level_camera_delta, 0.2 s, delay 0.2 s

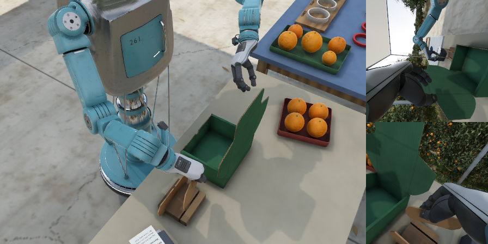R 43 867 545, 20 94 28, 89 -6 -44, 0, tips 14 37 125, 23 49 125, 6 52 125. L 218 740 807, 37 73 -57, 65 23 73, 32, tips 15 -23 124, 24 -70 125, 7 -70 125. Base. Camera 1812, 0 75 66, 100 -1 0

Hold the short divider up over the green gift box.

R503496514469485509500t503515494i499496498m500494497 L457501473498530520499t500500500i501500500m500500500
